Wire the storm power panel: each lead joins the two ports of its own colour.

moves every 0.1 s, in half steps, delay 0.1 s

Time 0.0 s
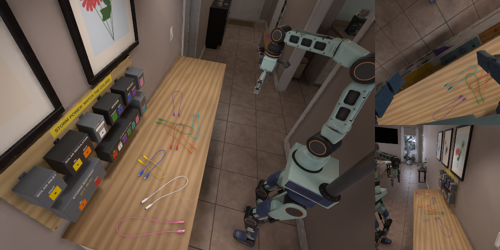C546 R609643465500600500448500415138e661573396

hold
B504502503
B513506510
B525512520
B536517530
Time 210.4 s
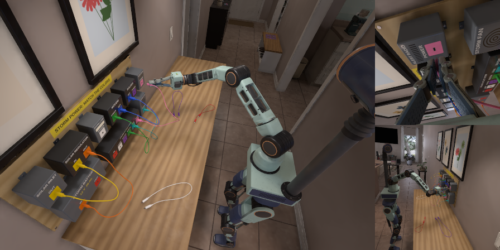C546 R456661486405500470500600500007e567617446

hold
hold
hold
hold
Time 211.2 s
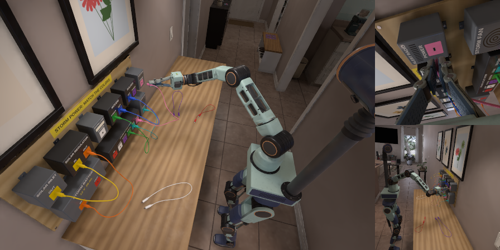C546 R456661486405500470500600500007e567617446

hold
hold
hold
R482498505
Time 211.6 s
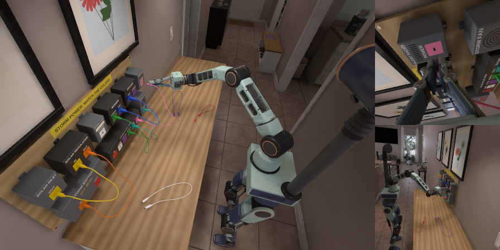C546 R456661486405500470500600500007e567617446

R468498508498498502500
R470500508
R482500505
R488496503
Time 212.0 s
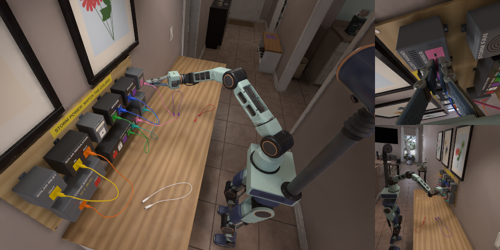C546 R451660488405499469499600499007e564622447

R486500503
R484500503500502502500
R482500503
R476500505
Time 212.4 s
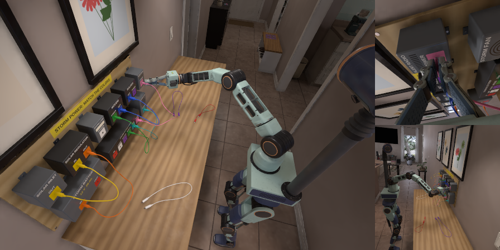C546 R450660488405498469498600499007e563624448

R474500505
R476500505
hold
hold
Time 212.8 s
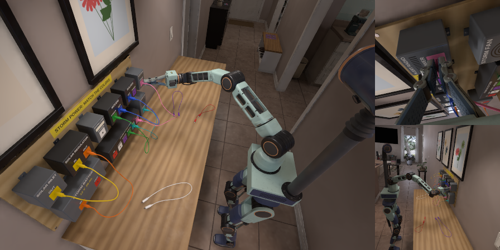C546 R448660489405499468499600499007e562626448

hold
hold
hold
R488500503
R498500500500502500523
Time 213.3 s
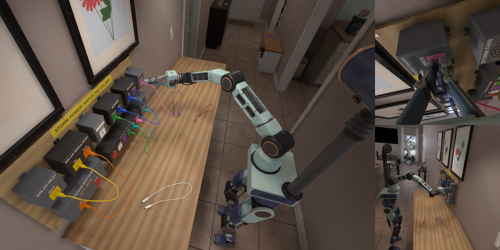C546 R448660489405499468499600499007e562626448

R500500500
hold
hold
R504500502
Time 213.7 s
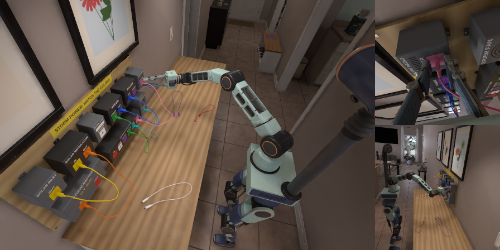C546 R448660489405499469499600499030e563624448

R527502509
R555502513
R581502511504498502500e532470502
R594506503510494501500
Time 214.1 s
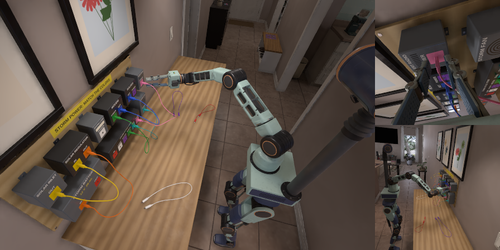C546 R457661490405498469498600500030e567620448

R590522493526486505500
R581538485542476508500
R571550480551468511500
R567552476553464515500
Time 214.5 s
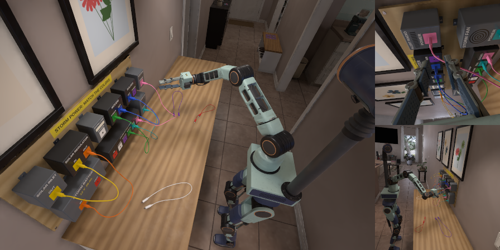C546 R475666489409503458493597523030e573621452

R569554474553462517500
R569552476551460517500
R567550476547458519500
R569552476545456521500
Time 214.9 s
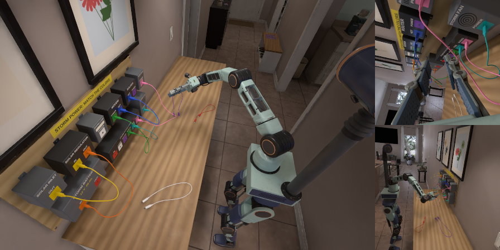C546 R490677483423513437470579553030e574629457

R567550478541456522500e515542521
R561546479537458520500e521536523
R539528488523474513500
R512510497
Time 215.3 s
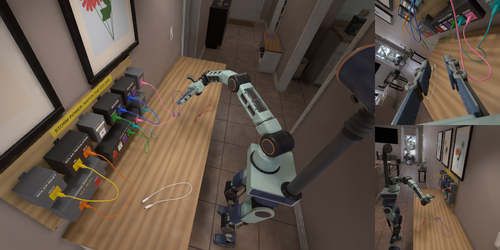C546 R504688479442523422442555560030e577636461

hold
hold
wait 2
R498498500
hold
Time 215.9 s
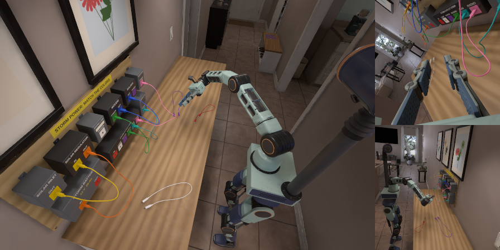C546 R505688479443524421441555559030e577636461

hold
hold
B500499500
B500495500
B500490500
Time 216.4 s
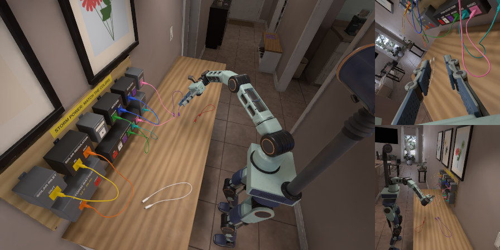C546 R504688479443524421441555559030e577636461

B500484500
B500479500
B500475500
B500471500
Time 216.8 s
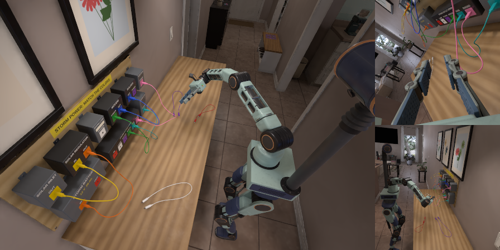C546 R507688488443524421441555559030e579636470

B500468500
B500466500
B500465500
R500500500 B500465501
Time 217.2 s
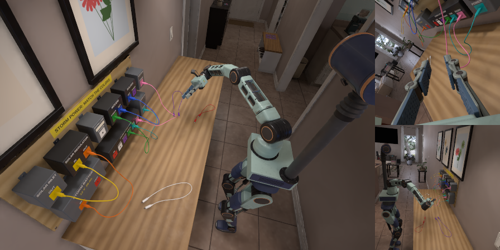C546 R511688503443524421441555559030e583636484

B500465501
B500465500
B500468500
B500471500
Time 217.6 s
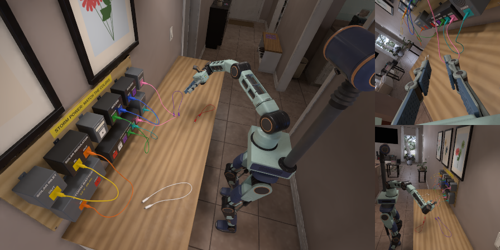C546 R514688517443524421441555559030e586636499

B500474500
B500478500
B500483500
B500488500
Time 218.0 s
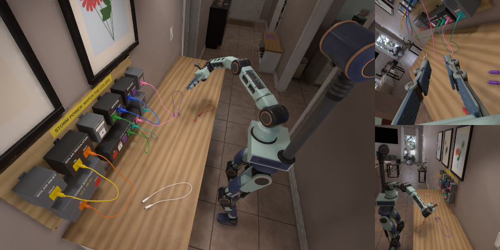C546 R517688527443524421441555559030e589636508

B500493500
hold
hold
hold
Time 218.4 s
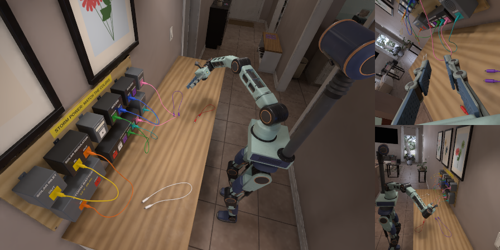C546 R517688528443524421441555559030e589636510

hold
R483538491518490507512
R465574482537478514500
R457590478545474516500
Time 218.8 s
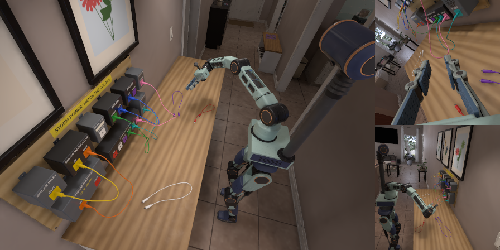C546 R513696526448531421433543561036e585640509

R459588480545474516500
R461584480543474516500
R461584482543476516500
R465582484541478514500
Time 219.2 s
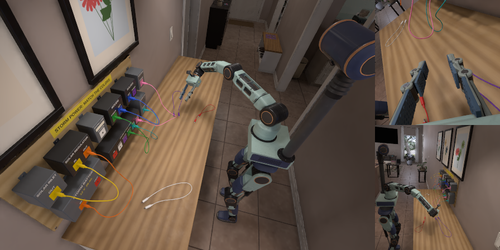C546 R504715522458551425418514556042e576645506

R469582486537480512500
R481578491522490507500
R494564498508498502500
R500538500
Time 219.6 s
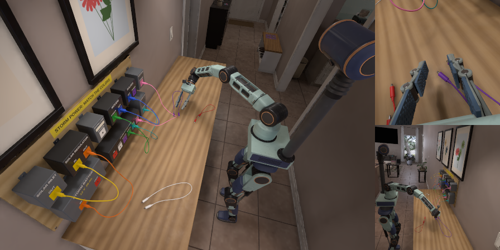C546 R500732520462561431413500549042e571650503

hold
hold
hold
R498522500
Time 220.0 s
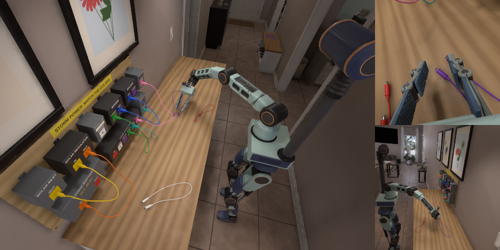C546 R500733520461562431413500549042e571651503

R498544500
R498548500
R500538502
R500528500500500500500
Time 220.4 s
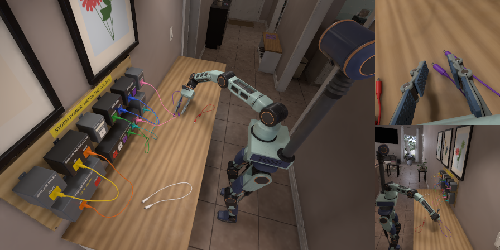C546 R500742520462562431413500549042e571660504

R500520500
R500512500
hold
hold
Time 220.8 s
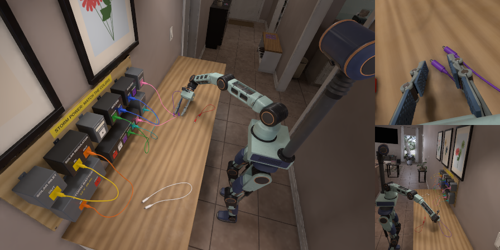C546 R500744520462561431413500549042e571663504

R500504500500500500460
R500504500500500500460
R500504500502500500490
R498504500502500500490
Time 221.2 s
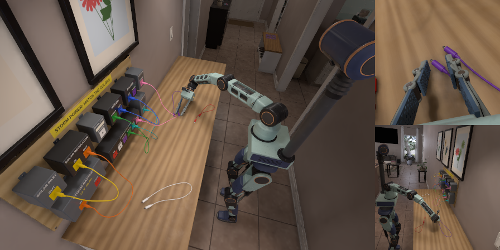C546 R500744520462561431413500549032e571662504

R498504500500500500490
R498504502500500500470
R500504500
hold
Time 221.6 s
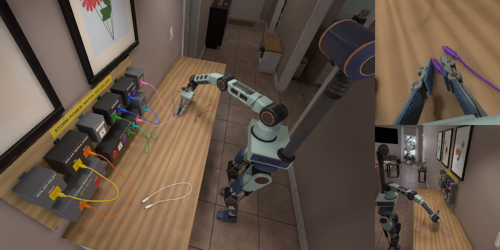C546 R500745520462561431413501549011e571663504

hold
hold
R504488500
R512460497502502500500
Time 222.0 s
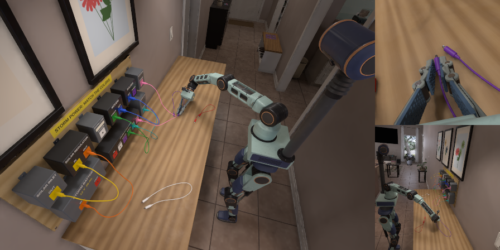C546 R500744520462561431413501549010e571662504

R514438497502510498500
R512438495504520492500
R508446496507532488500
R504450496509542483500e505370454
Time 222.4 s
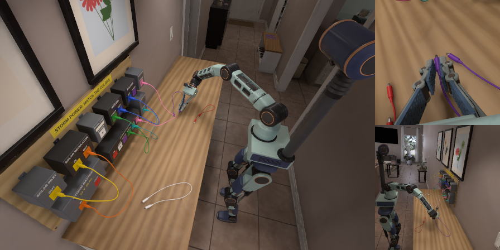C546 R502731519454565440422502562010e573636501

R504452494509548481500e505378442
R504456494509548481500
R506456496509548481500
R504456496509550481500
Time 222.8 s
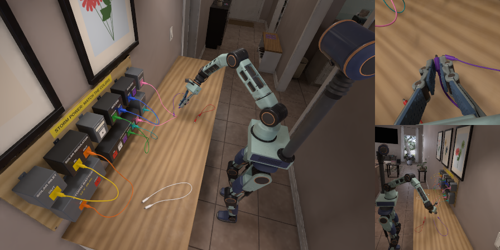C546 R503721518446576464450506587010e575611487

R504456494509550483500
R504454494511548483500
R503456490513544483500
R503462478515536485500
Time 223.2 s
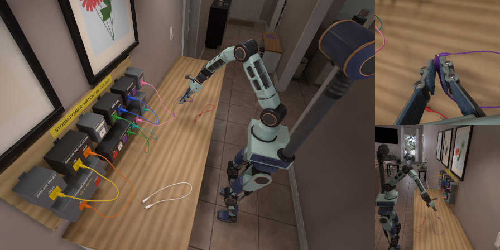C546 R504713517446583487482503598010e577598474

R504472462517526487500
R505482446521514489500
R506492430528500492500
R507500413532488494500
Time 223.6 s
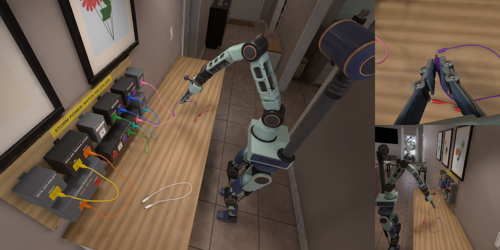C546 R505708504453588511497486599010e581585452

R508506399536478494500
R508512389538472494500
R504514388538470494500
R500512390536472496500
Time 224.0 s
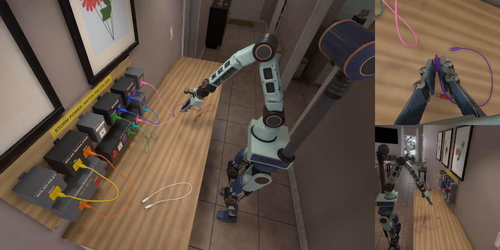C546 R507710481453584527478459588010e587580441

R488512394536478500500
R476512397536484504500
R463510402536490508500
R451506405537496512500
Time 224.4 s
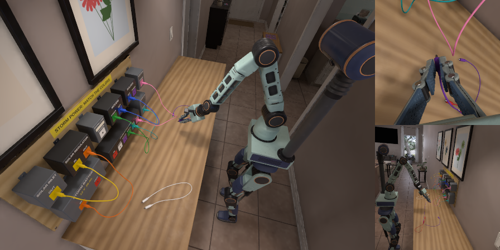C546 R502712458446573543468436570010e579583430

R441504409535502516500
R433504412535506520500
R427504410535506522500
R427504414535506522500
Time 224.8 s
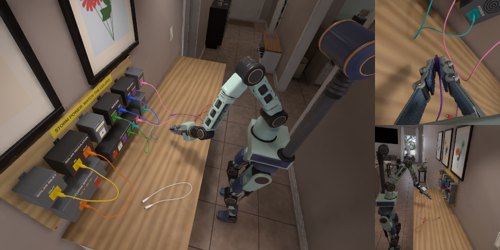C546 R490713440441554560479418553010e567594416

R429504414535506522500
R427504412535506524500
R427502420531504522500
R428498432527502519500
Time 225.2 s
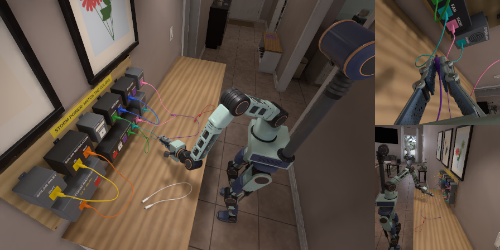C546 R472714419438523575498404527010e552623391

R425494452519502513500
R420490472510500507500
R419488488506498504500
R418486497
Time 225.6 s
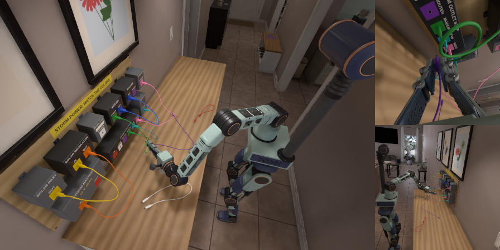C546 R455713411439511579504402517010e548640387

R418486499
R416484501
R436488502
R468492502
